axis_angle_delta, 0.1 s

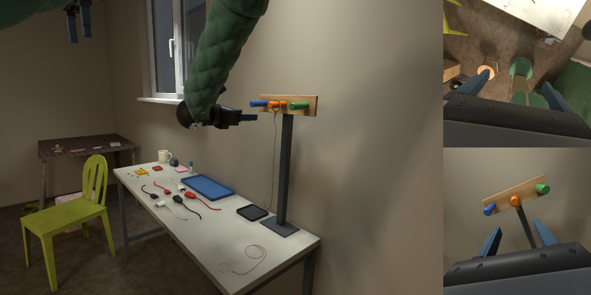R 889 -103 492, 98 -17 -6, -17 -98 -13, 68. L 502 209 724, 0 0 -100, 0 -100 0, 110. Camera 251 -611 570, 70 68 -23, 70 -72 0

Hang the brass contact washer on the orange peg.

right position: -0.8 0.1 0.0; rotation: -0.15 -0.28 -0.95 0.1
left position: 0.0 0.0 0.0; rotation: 0.95 0.20 0.25 0.1
